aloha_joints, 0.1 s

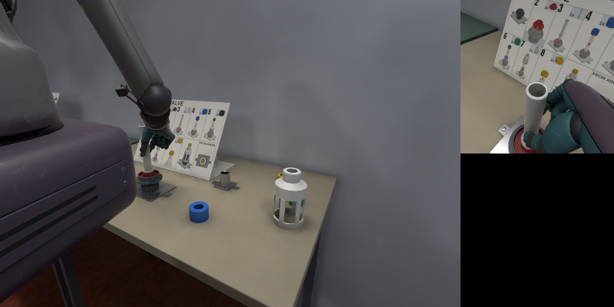R joints -31 54 -24 112 138 42 -101, 538 191 987, -2 50 -87, 100 4 0, 10, tips 16 29 124, 16 63 126, 7 45 62, -10 43 56, -22 42 51. Torso joints 852. Base. Camera -38 -246 1204, 91 26 -32, 28 -96 0
[-0.542, 0.935, -0.412, 1.961, 2.405, 0.730, -1.762, 0.11, 0.016, 0.029, 0.124, 0.016, 0.063, 0.126, 0.007, 0.045, 0.062, -0.010, 0.043, 0.056, -0.022, 0.042, 0.051, 0.852, 0.000, 0.000, 0.000]

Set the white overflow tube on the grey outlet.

[-0.542, 0.935, -0.412, 1.961, 2.405, 0.730, -1.761, 0.16, 0.016, 0.025, 0.124, 0.016, 0.067, 0.126, 0.007, 0.045, 0.062, -0.011, 0.043, 0.056, -0.021, 0.041, 0.051, 0.852, 0.000, 0.000, 0.000]
